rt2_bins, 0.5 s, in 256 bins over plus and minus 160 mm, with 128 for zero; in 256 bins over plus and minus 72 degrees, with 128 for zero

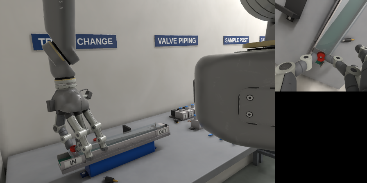R 575 -12 117, 0 1 -100, -100 -1 0, 17, tips 0 -22 175, 30 94 176, 0 19 177, -30 94 176. Base. Camera 111 346 361, 51 -84 -17, -86 -51 -7

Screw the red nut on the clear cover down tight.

0 128 129 128 128 127 98 211 128 115 131 128 128 128 128 147 135 128 128 128 128 128 128
